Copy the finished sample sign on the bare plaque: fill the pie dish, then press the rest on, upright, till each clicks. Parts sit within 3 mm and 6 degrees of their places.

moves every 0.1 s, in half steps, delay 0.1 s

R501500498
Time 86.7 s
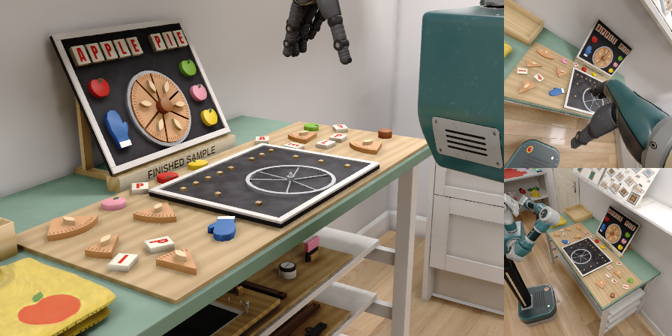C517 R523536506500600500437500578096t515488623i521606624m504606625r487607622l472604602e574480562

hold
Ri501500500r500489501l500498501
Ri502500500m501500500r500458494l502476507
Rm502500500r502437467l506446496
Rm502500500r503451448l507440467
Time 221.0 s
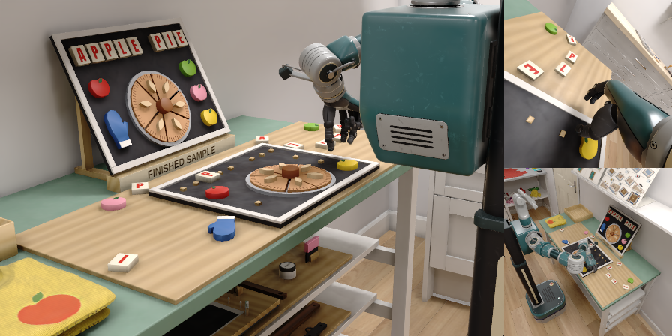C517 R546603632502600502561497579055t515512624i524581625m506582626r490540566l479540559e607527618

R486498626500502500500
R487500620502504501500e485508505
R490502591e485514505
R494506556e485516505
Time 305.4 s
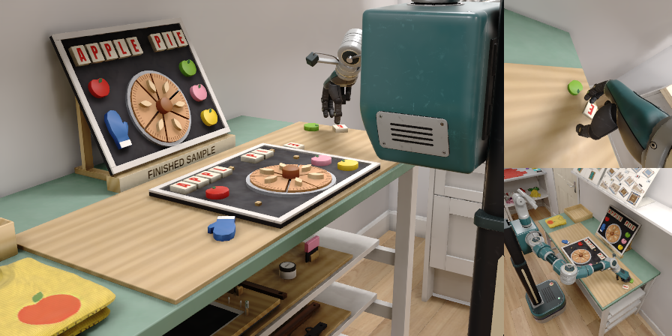C517 R553603693499600502485497599054t515512625i523581626m506582626r490540566l478539559e621536614

R516506518501506498500e487500505
R506502507
R503498499502502501500
hold
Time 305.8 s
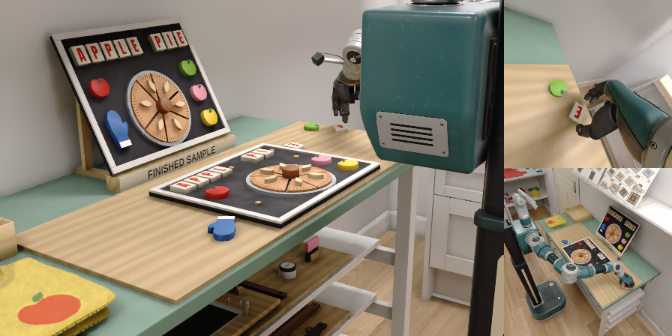C517 R556605698500600503489497599054t515512625i523581626m506582626r490540566l478539559e619536615

R502498496
hold
hold
hold
R497514501
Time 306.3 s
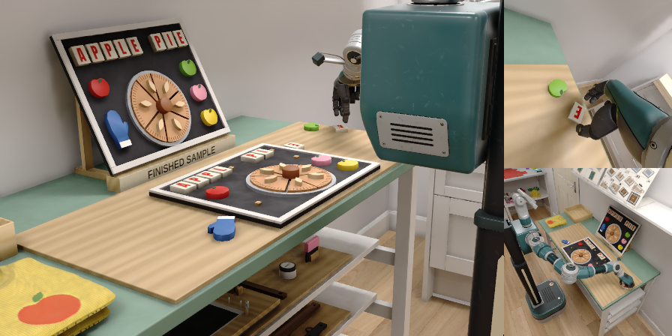C517 R556605698500600503490497599054t515512625i523581626m506582626r490540566l478539559e619536615

R494528504
R495528502
R498516499
R502514496
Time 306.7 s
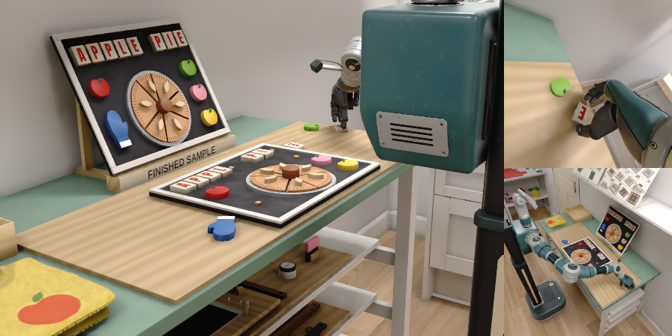C517 R555610699500600503490497599054t515512625i523581626m506582626r490540566l478539559e617537616

R502516496
R499518497
R501516498
hold
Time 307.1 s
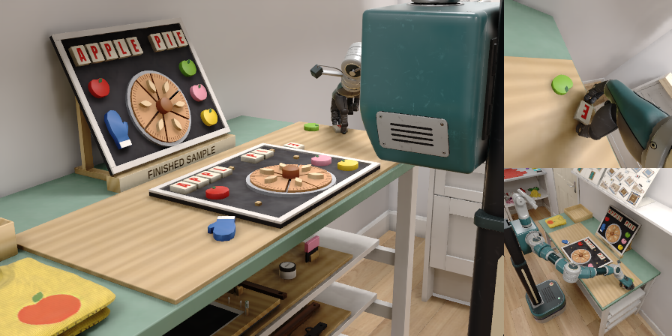C517 R555613699499600503490497599054t514512624i523581626m506582626r490540566l478539559e616538616

Rt501500500
hold
Rt501500500
Rt501503500i500497499m500496499
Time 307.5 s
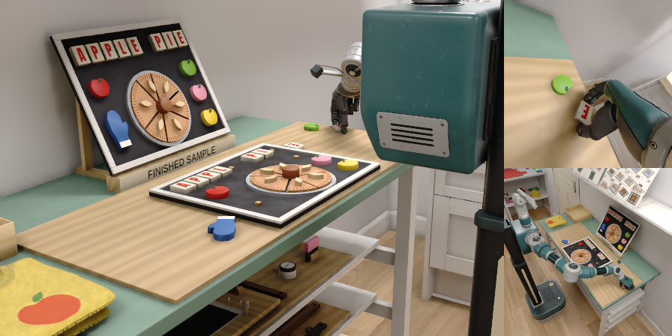C517 R555613699499600502490498599055t514512624i523581626m506582626r490540566l478539559e615538616

R500502496t501505500i500495499m500494499
R500496494i500495500
R500496496t501505500i500495500m500495500
Ri500496500m500495500
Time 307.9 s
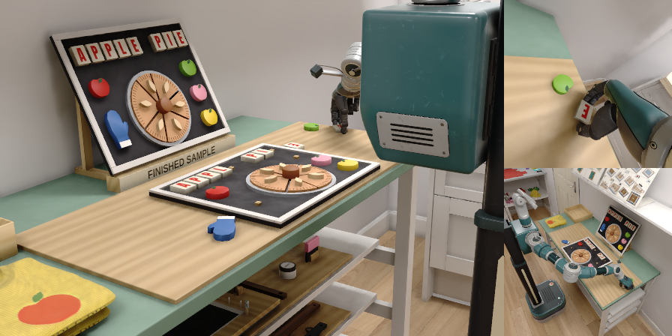C517 R555613698500600502490498599044t515516624i523575625m506575625r490540566l478539559e616538616

R500496496t500504500i500495500m500496500
Rt500504500i500496500m500495500
Rt500499500i500499500m500500501
Rt500507499i500498499m500497499r500500499
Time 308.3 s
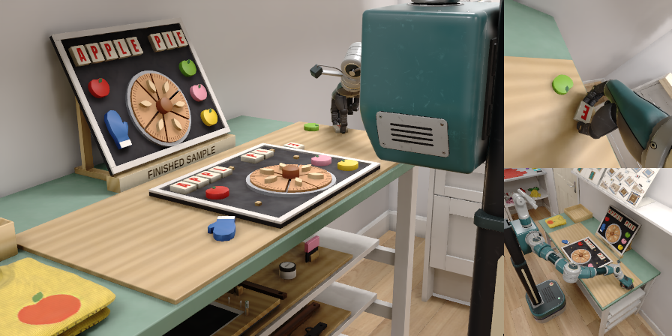C517 R555613698500600503490497599040t515517624i523572625m506572626r490540566l478539559e616538616

Rt501515498i500494499m500494498r500500497l501500497
Rt502521496i499491499m500491497
R502494496i499491498r500500497
R502478496t501521495i499489497m499489496r500500497l501500498
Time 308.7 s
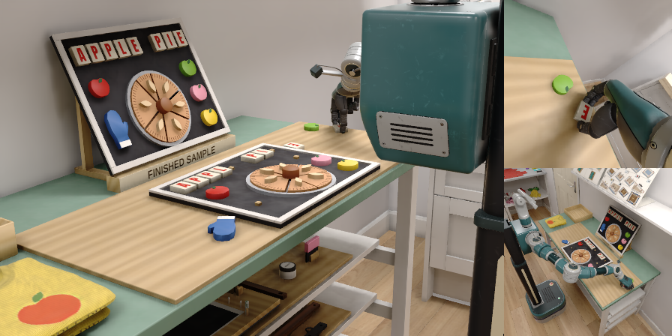C517 R555612698500600503490497599037t515520624i524571625m507572625r490540563l479539557e616538616

R498458495r500500497l501500498
R486450481500510500500i499489498m499489497r500500497l500500498
R471454462500524500500r500500497l500500498
R451472436498544499500
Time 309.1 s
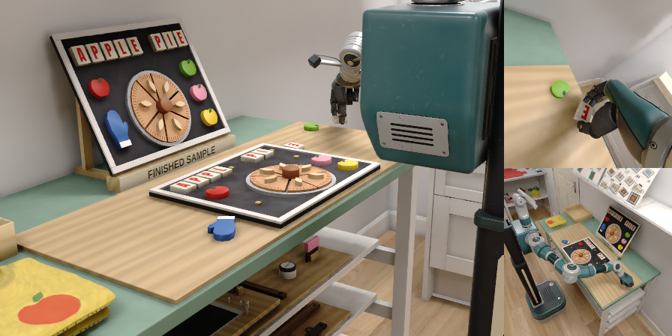C517 R553604695500600503498497600037t515519624i524571625m506571625r490540559l479539554e618536615

R437486417498558499500r500501498l500501498
R428496407500564500500
R429498405500566500500
R429500405498566499500r499501499l500501499
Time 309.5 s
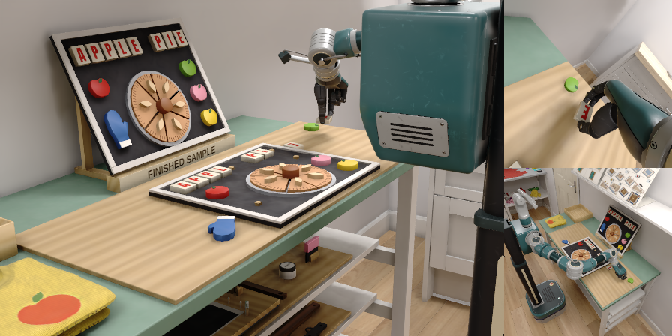C517 R540602678500600503540497592037t515519624i524571625m506571625r491541557l479540552e606536619

R427500405498566499500
R426500406496566498500e389492512
R428500407496568500500t502521495r500501499l500501499e387494505
R428498407497568501500e389502497
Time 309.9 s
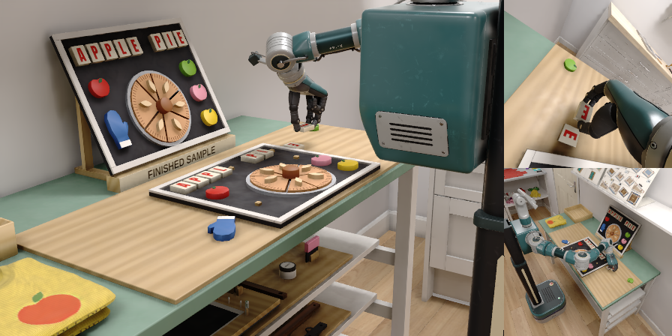C517 R525602659501600502577498564037t515519624i524571625m506571625r490542556l478541551e585535621

R430502403496566498500e392502489
R428500403496566498500
R427500405496566500500
R429502405496566500500
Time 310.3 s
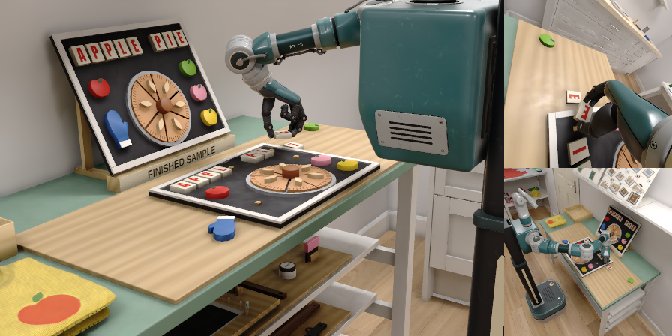C517 R511602640501600500597499522037t515519624i524571625m506571625r490542556l478542551e565537618

R429500405496566498500
R429500405498566499500
R428498407497566501500
R431500406497566501500
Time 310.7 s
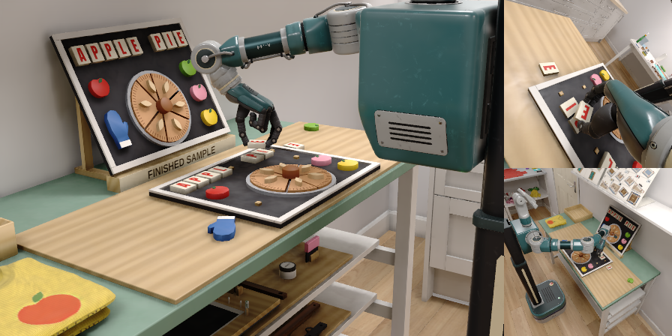C517 R496602621501600499597499476037t515519624i524571625m506571625r490542556l478542551e549539612

R433502411497564501500e438470467
R452514434497548501500
R471518462499530502500
R489522480497514501500e484500491
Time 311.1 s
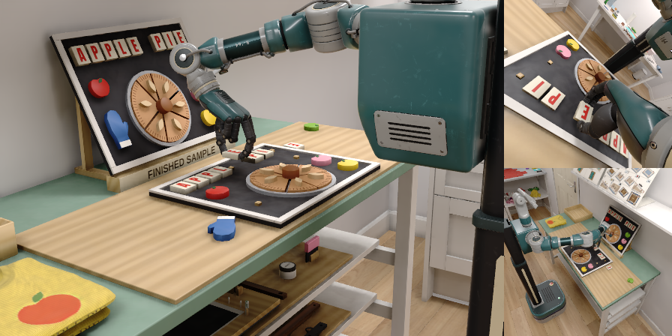C517 R486605607501600498583498445037t515519624i524571625m506571625r490542556l478542551e540536607

R495510491
hold
hold
hold
R501500498
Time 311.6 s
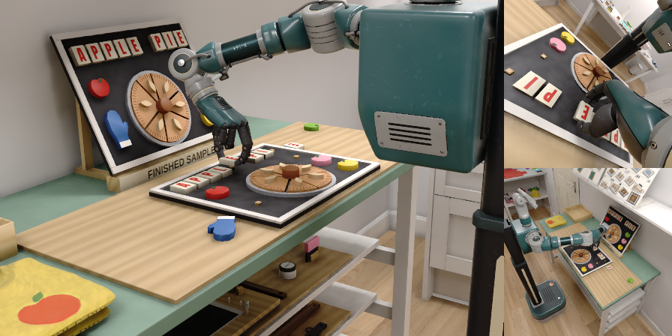C517 R485606606500600497582498443037t515519624i524571625m506571625r490542556l478542551e539535606

hold
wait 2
R501504498502500501500
R498508499503500499500
R498508499
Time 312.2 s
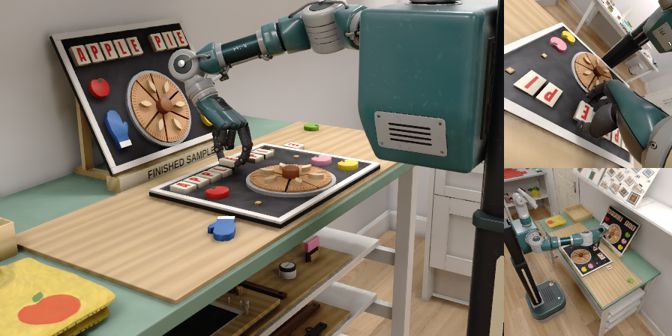C517 R485607607500600498582499443037t515519624i524571625m506571625r490542556l478542551e538536606

R499506497
R503506497
R503508497
R501508498
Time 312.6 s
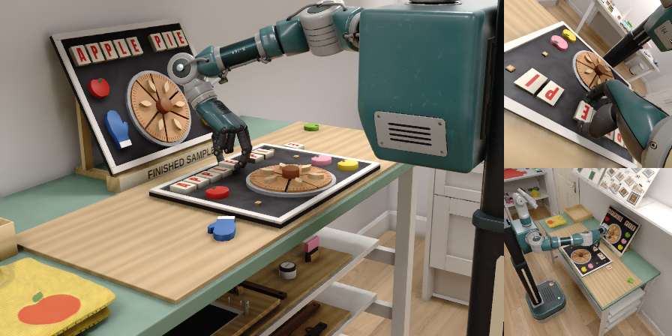C517 R485609607500600498582499443037t515519624i524571625m506571625r490542556l478542551e538537606

R501510498
hold
R501504498
hold
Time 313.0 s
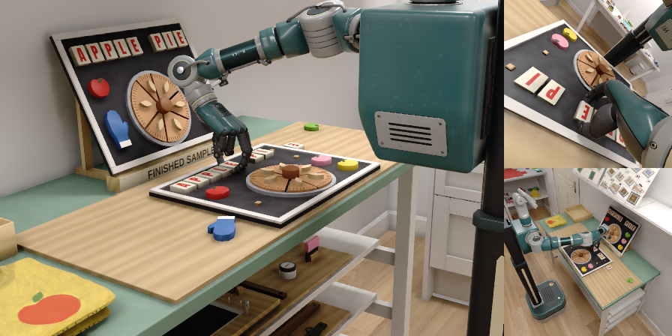C517 R485610607500600498582499443037t515520624i524571625m506571625r490542556l478542551e538537605

hold
hold
R501500498502500496500t501510499i499494499m500495499
R499498497502500494500t500499500i500499500m500499500
R499498497i500501500m500501500
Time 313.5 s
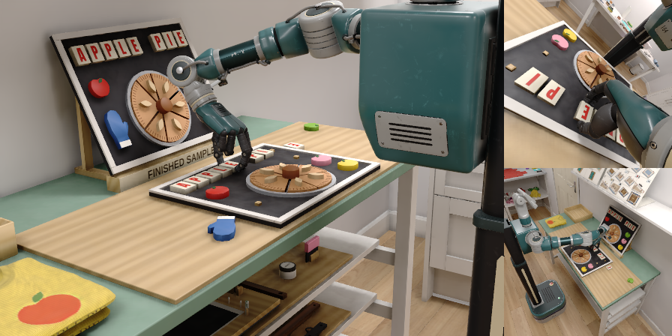C517 R485609607503600499582497443038t515519624i524572626m506572626r490542556l478542551e536538604

R499498497501500498500t500499500i500502500m500501500
R501496498t500498500i500502500m500502500
R501494498t500497500i500502500m500502500
R501486498t500495500i500506500m500507499r500500503l500499503
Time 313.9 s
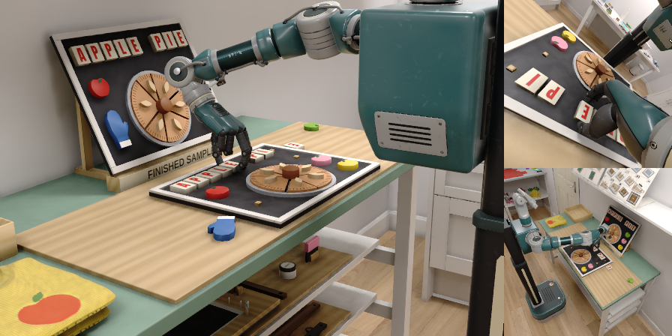C517 R485609607503600499582497443043t515517624i524574626m506574626r490542556l478542551e536538604

R499480497t500497500r500499504
R492478503503500503500t500499500m500504500r500498507l501498506
R483482510507500509500l500500503
R473488517510500513500r500500504l500500503
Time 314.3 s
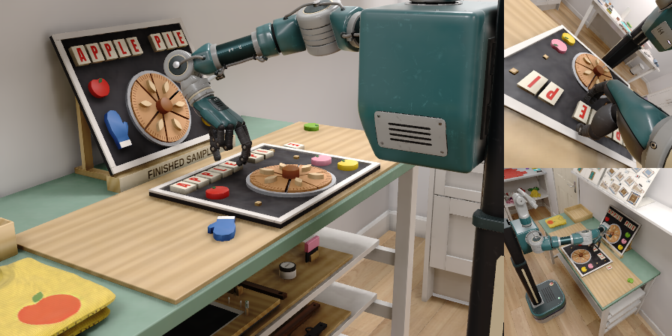C517 R483606608502600500582499443052t515514624i524580626m506580625r490541562l478540556e536536604

R471496518511500515500m500499500r500500502l500500502
R480508511r500500502
R492516503
R501524498502500501500r500500501l500500501
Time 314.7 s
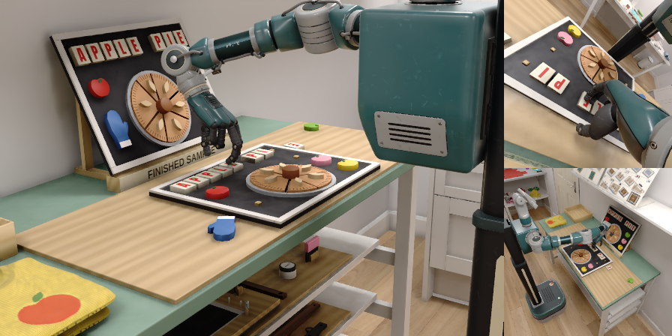C517 R478606611494600505582508443051t515514624i524580626m506580625r490540565l478540558e535535603

R501530498
R501530498
R498526499m500501501l501499501
R497510501
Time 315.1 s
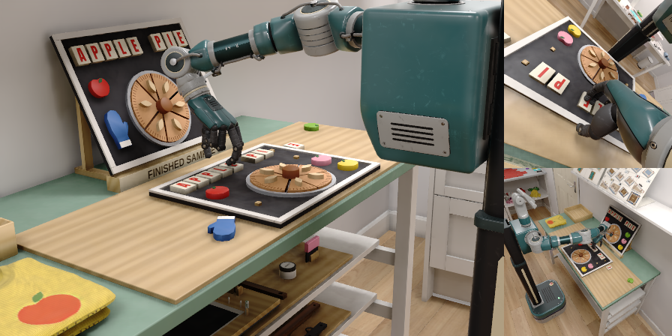C517 R478606611495600505582507443050t515514624i524579625m506578625r490540566l478540559e533536602

R501492498501500503500m500502501
R516488487497500497500
R532490476491500490500
R533500473490500487500
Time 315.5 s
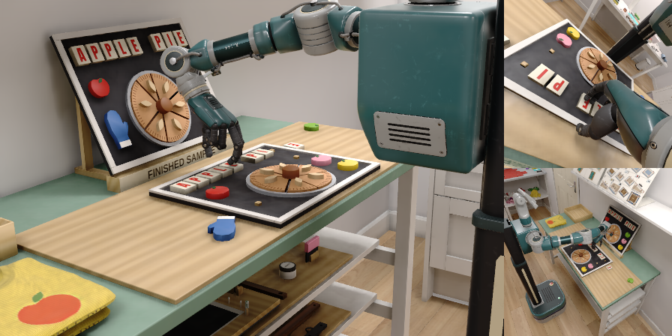C517 R481605609499600502582502443052t515514624i524580626m506580626r490540566l479539560e536535604

R524514480493500491500
R514524488496500494500
R507528494
R502518496
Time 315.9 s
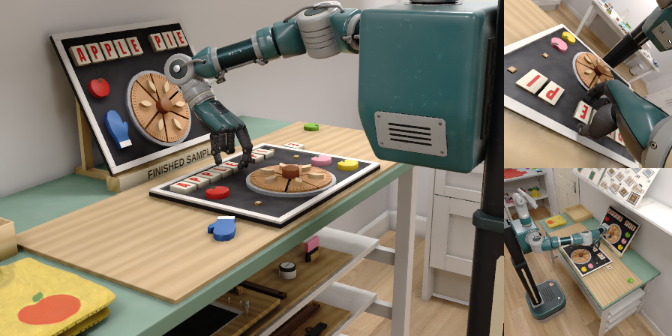C517 R485610607504600499582496443052t515514624i524580626m506580626r490540566l479539560e536538604

hold
hold
R501502498t499503500i500497500m500497500
R501498498t500505500i500495500m500495500
Ri500495500m500495500
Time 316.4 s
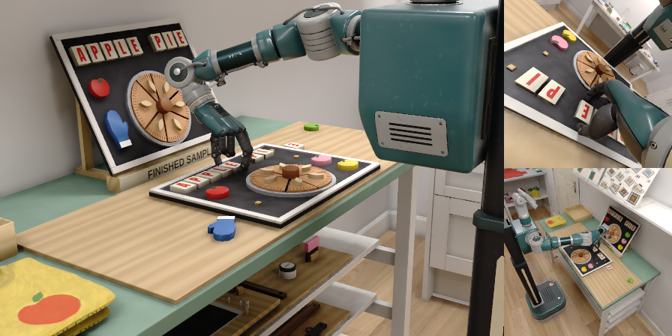C517 R484610607503600499582497443049t515515624i524578626m506579626r490540566l479539560e536538604

Rt500505500i500494500m500495500
Rt500504500i500494500m500495500
Rt500504500i500499500m500499500
R501498498t499500500i500497499m500499499
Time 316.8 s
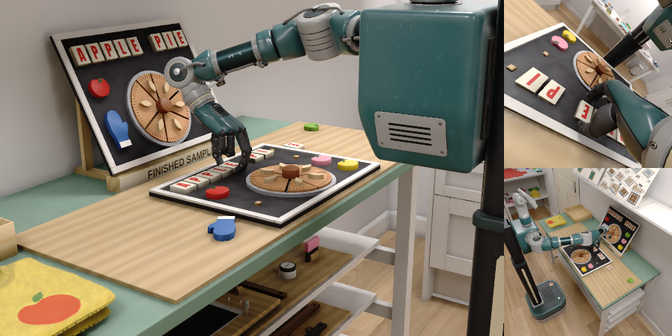C517 R484610607504600499582496443040t515519624i524574626m506574626r490540566l479539560e536538604

Rt500510498i499492498m500494498r500500499l500500499
Rt502521495i499487497m500488496r500500497l500500497
R501494498t503528492i498484496m500485495l501500497
R501492498i498484496r500500497
R501490498i498483496r500500497l501501498
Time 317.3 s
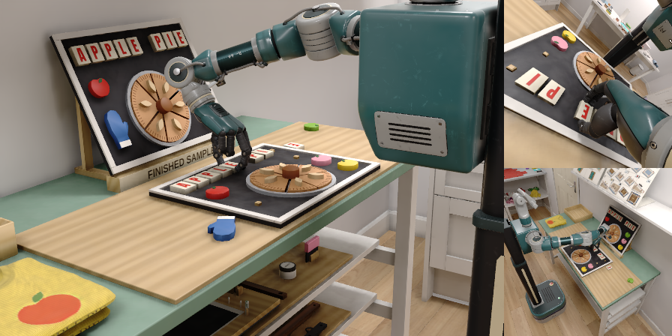C517 R484609607504600499582496443036t515521624i524572625m507573625r490540563l479539557e536538604

Rl500500498
Rr500500497l500500498
Rt503527492l500500498
Rr500501497l500501498
Rt502521495i499488497m499489497
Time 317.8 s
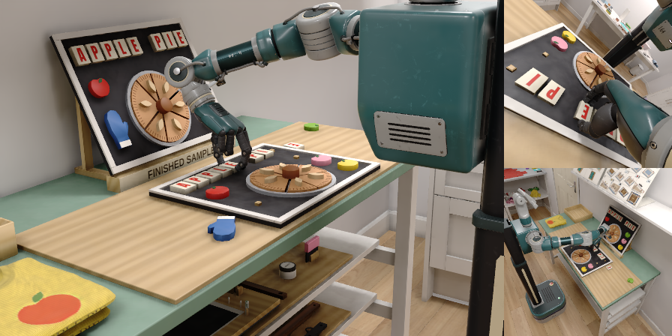C517 R484609607504600499582496443036t515521624i524572626m507572625r490540559l479540554e536538604

R501494498t501507499i500496499m500496499r500500501l500500501
R501496498t500499500i500501500m500501500
Rt500499500i500501500
Rt500498500i500501500m500501500
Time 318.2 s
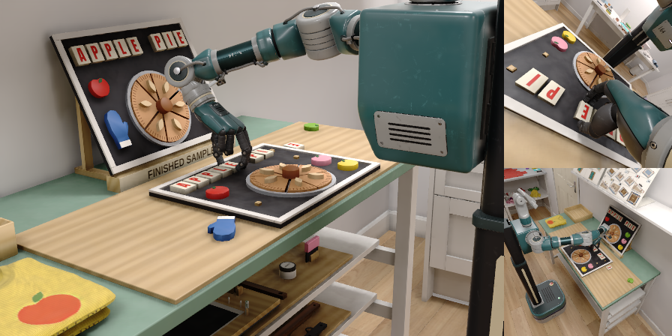C517 R484609607504600499582496443040t515519624i524574626m507574626r491540560l479540554e536538604

Rt500498500i500502500m500502500
R500496496t500495500i500505500m500505500r500500501l500499501
R502480496t500490500i500510500m500510500r500500502l500500502
R501460492t500492500i500508500m500507500l500500503
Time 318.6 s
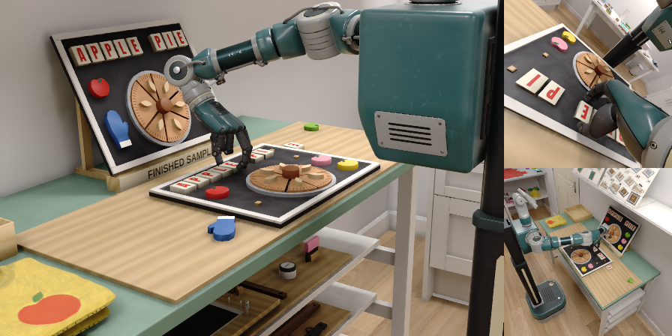C517 R484607607504600499582496443052t515514624i524580626m507580626r491540561l478539555e536537604

R501456472500496500500r500500502l500500503
R498466443500490500500t500499500r500500502e501472498
R496482405500480500500r500500502l500500502
R498492376500476500500r500500502
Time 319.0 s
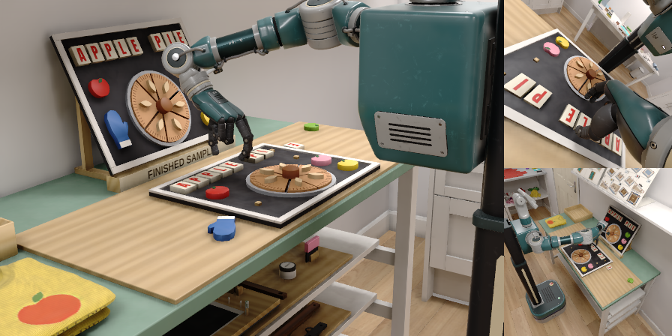C517 R484601597504600499586497449060t515509624i524585626m507584626r491540563l478539558e537531605

R498498360500474500500r500500502l501500501
R498498360500472500500r500500502
R497498362497472501500
R495498361497474501500
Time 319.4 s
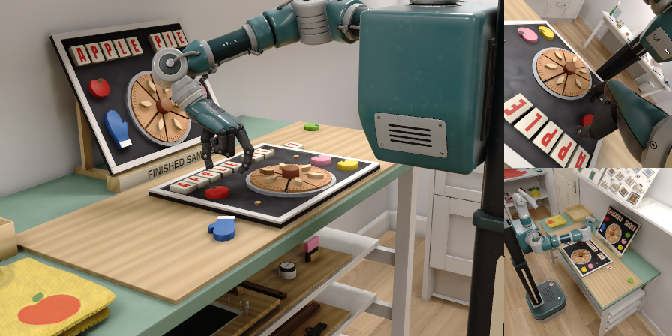C517 R484600568503600500594497467060t515509624i524585626m507584626r491540566l479539559e530530599

R497500362498474499500e445500445
R498500360498472499500e441500434
R497498362499472502500e438500424
R498502369499474502500e444506422
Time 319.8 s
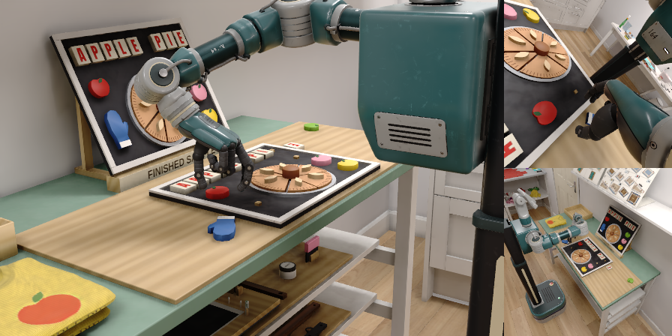C517 R483601540503600500599497486060t515509624i524585626m507584626r491540566l479539559e518530586

R499512404500482500500e461526443
R500524444498490499500e477546467
R499520476e491540490
R501510492
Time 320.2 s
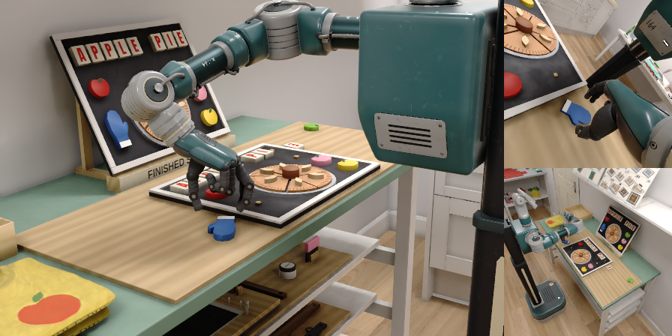C517 R483604526504600500600496495060t515509624i524585626m507584626r491540566l479539559e513536577

R501502498
hold
hold
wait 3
R504514500502500501500
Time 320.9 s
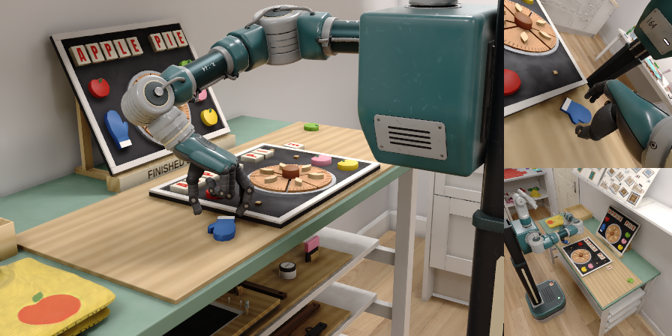C517 R483605526503600500600497495060t515509624i524585626m507584626r491540566l479539559e513536577

R507530499e508578506
R505538498e509586504
R502536501e505554498
R501524498e499524493
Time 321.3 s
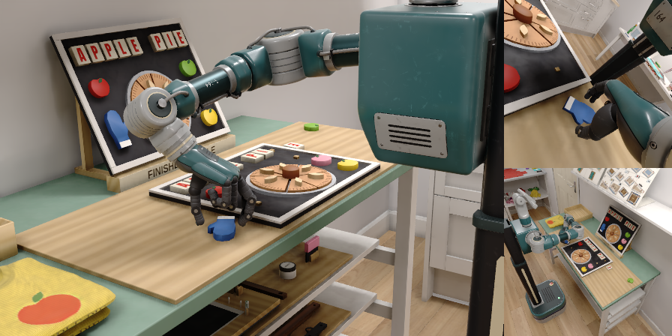C517 R483611526503600500600497495060t515509624i524585626m507584626r491540566l479539559e514548578

R502516496e502522496
R501508498
hold
R503504499501500498500
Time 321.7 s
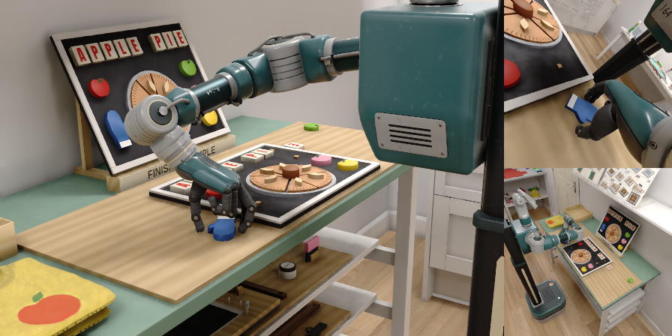C517 R483613526502600500600498495060t515510624i524585626m507584626r491540566l479539559e514551578

R501504498
hold
Rt501503500i500498500m500497500
R501500498t500505500i500496500m500495500
R500498500i500496500m500495500
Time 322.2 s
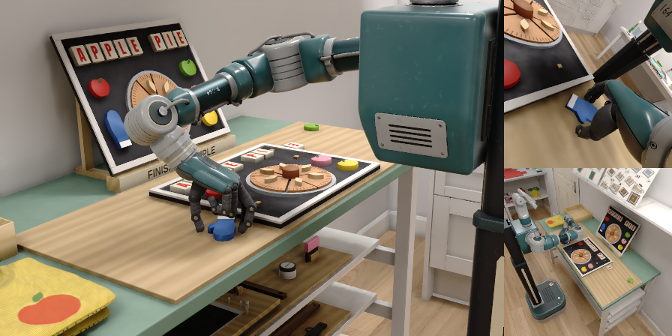C517 R483613526503600501600497495058t515510624i524584626m507582626r491540566l479539559e514550578

R502496501t500505500i500495500m500495500
R503496499t501505500i500495500m500494500
Rt500504500i500495500m500494500
Rt500499500i500494500m500498500
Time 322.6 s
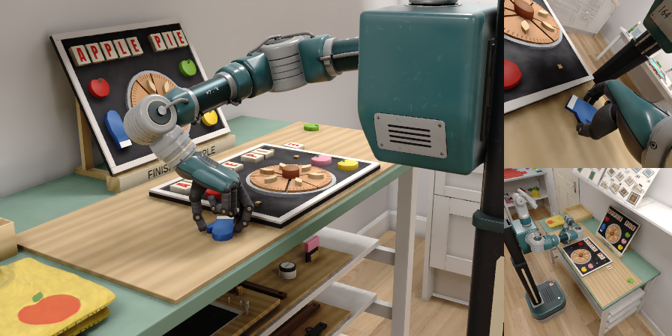C517 R483612526503600500600497495047t515515624i524577626m507576626r491540566l479539559e514550578

Ri500494500m500500499
Ri500497500
Rt501510499i499497499m500495499r499500499
Rt501518497i499495498m499491498r500500497l500500497
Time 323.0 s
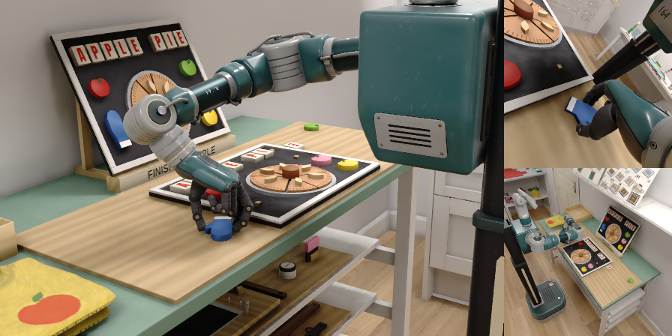C517 R483612526504600500600496495046t515513624i524573626m507575625r491540566l479539559e514550578

Rt502523496i499491498m499490497r500500497
Rt501521496r500500497
Ri499490498m500489497r500500497l501501498
R503502499r500500497l501501498
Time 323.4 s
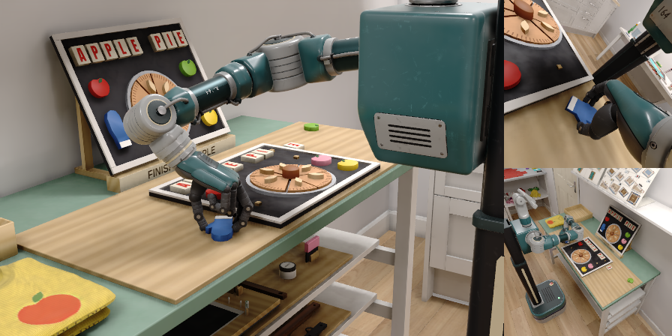C517 R483612526504600500600496495042t515516624i524573625m506573625r490540562l479540556e514550578

Rr500500497l500501498
hold
Rt501521496r500501497l500500498
hold
R501488498l500501498
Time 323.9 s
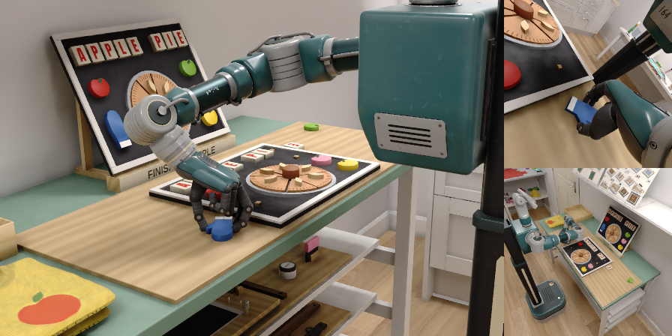C517 R483612526504600500600497495042t515516624i524572625m506573625r490540559l479541553e514550578

R501470498
R503460503500508500500r499501499l500501499
R508464508500520500500e508464523
R511474515500538500500e521470539
